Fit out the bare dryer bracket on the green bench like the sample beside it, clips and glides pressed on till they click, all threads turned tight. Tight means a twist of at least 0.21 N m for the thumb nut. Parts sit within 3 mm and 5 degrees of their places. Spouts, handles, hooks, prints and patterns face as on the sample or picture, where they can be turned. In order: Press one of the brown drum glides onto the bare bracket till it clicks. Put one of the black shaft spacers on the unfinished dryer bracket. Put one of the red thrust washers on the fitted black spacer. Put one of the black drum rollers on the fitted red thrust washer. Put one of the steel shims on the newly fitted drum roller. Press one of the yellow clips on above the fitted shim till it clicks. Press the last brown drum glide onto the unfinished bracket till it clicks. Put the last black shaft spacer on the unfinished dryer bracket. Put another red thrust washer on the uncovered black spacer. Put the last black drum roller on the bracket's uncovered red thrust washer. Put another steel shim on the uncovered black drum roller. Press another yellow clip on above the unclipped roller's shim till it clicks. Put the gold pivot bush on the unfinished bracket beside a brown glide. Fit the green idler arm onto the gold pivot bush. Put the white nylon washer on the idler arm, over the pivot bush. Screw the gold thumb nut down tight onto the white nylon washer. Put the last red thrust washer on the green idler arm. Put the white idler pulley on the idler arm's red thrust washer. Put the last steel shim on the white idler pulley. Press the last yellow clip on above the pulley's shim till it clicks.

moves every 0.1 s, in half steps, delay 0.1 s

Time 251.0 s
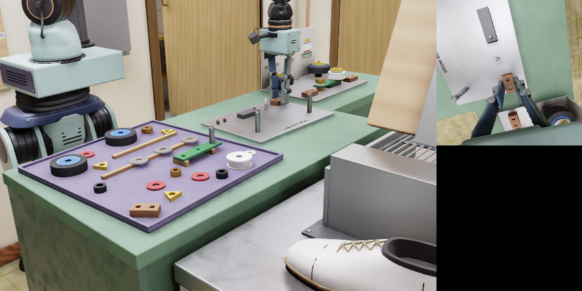C521 R537598592500600500432500573025e463481585

hold
hold
hold
R500500500500500500510
hold
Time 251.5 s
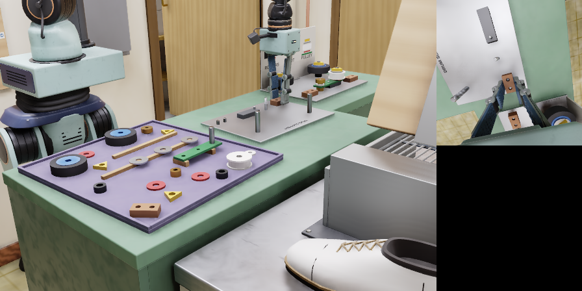C521 R537598592500600500432500573025e463481585

hold
hold
R503490501
R504462500
R501436490500504500500
